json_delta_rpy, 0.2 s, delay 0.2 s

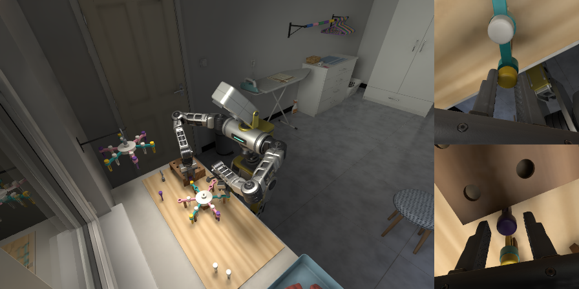R 340 -234 92, 0 0 -100, -96 29 0, 42. L 262 54 109, -14 20 -97, -83 -56 0, 22. Base. Camera 855 687 1113, -52 -62 -59, -74 67 -6

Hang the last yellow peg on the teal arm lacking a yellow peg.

{"left": {"grip": 0.13}}
